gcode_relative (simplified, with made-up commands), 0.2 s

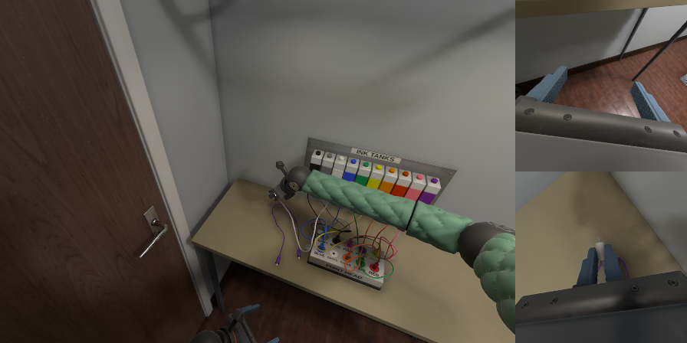R 860 -29 936, 41 41 -82, 72 -70 1, 12. L 417 -5 813, 48 -72 -50, -83 -56 0, 100. Base. Camera 145 4 1672, 76 3 -65, 4 -100 0

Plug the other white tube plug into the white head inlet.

T1 G91 G1 X-15.9 Y-22.2 Z34.1 A-2.6 B2.6 C10.6 S0.0
T2 G91 G1 X-0.2 Y-0.4 Z0.1
